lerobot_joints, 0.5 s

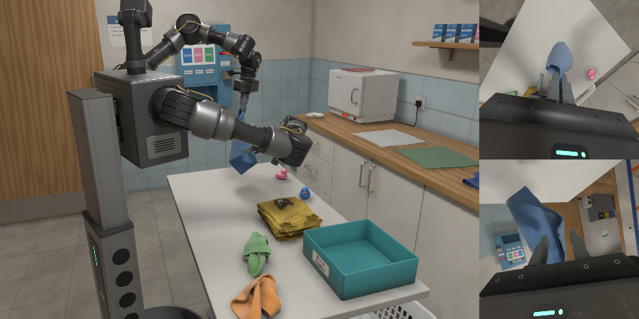R joints 64 26 -70 83 -54 28 41, 519 5 1017, -23 88 -42, -97 -25 0, 40. L joints 129 -6 -133 77 -65 53 -98, 551 78 1191, -11 12 -99, 99 15 -9, 3. Torso joints 816. Base. Camera -433 -1229 1533, 56 76 -34, 80 -60 -2
{"right_j1.pos": 63.8, "right_j2.pos": 25.8, "right_j3.pos": -70.1, "right_j4.pos": 83.0, "right_j5.pos": -53.9, "right_j6.pos": 27.8, "right_j7.pos": 41.1, "right_grip.pos": 37, "left_j1.pos": 129.1, "left_j2.pos": -5.9, "left_j3.pos": -132.6, "left_j4.pos": 76.7, "left_j5.pos": -64.7, "left_j6.pos": 52.6, "left_j7.pos": -97.6, "left_grip.pos": 3, "t1.pos": 815.6, "forward.pos": 0.0, "left.pos": 0.0, "turn_left.pos": 0.0}

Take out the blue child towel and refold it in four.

{"right_j1.pos": 62.0, "right_j2.pos": 22.6, "right_j3.pos": -70.6, "right_j4.pos": 83.3, "right_j5.pos": -52.4, "right_j6.pos": 24.5, "right_j7.pos": 41.6, "right_grip.pos": 37, "left_j1.pos": 129.1, "left_j2.pos": -5.9, "left_j3.pos": -132.6, "left_j4.pos": 76.7, "left_j5.pos": -64.7, "left_j6.pos": 52.6, "left_j7.pos": -97.7, "left_grip.pos": 0, "t1.pos": 815.6, "forward.pos": 0.0, "left.pos": 0.0, "turn_left.pos": 0.0}
